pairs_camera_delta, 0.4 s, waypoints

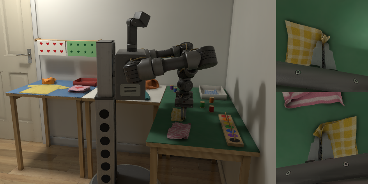R 283 158 1620, -1 97 25, -98 -5 17, 4. L 315 114 1792, -1 97 25, 98 5 -17, 3. Base. Camera 1332, 1 -97 -25

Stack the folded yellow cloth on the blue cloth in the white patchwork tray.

R: position x=+25 y=-130 z=-17 rotation rx=+0.1 ry=+1.0 rz=+0.2 grip=-4 | L: position x=+26 y=-129 z=-19 rotation rx=+0.0 ry=+1.0 rz=+0.2 grip=+3 | base forward=+0 left=+0 turn_left=+0.0
